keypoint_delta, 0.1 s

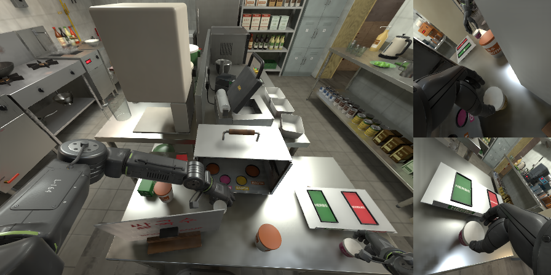R 507 612 100, 0 100 0, 56 -1 83, 47, tips 14 11 104, 18 72 106, 4 71 105, -10 69 102, -23 70 92. L 53 593 238, -1 100 0, -100 -1 6, 50, tips 13 -8 105, 18 -70 106, 3 -70 106, -11 -70 102, -23 -72 92. Base. Camera 671, 0 70 72, 100 0 0

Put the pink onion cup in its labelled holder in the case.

R498484499496500494501501501t499497500i500499500m500500500r500501500l500501500 L499500500496500500505500499t500500500i500500500m500500500r500499500l500500500 B500500500
